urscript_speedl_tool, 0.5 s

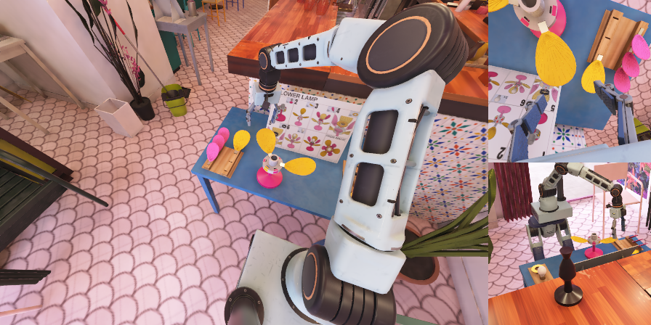R 79 506 577, -3 99 13, -99 -1 -16, 100. Base. Camera 732, 0 83 56, 100 0 0

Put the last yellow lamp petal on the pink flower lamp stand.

speedl(in_tool([-0.081, 0.120, 0.177, 0.02, 0.16, 0.82]), a=5)
rq_move(71)
set_base([0.000, 0.000, 0.000])
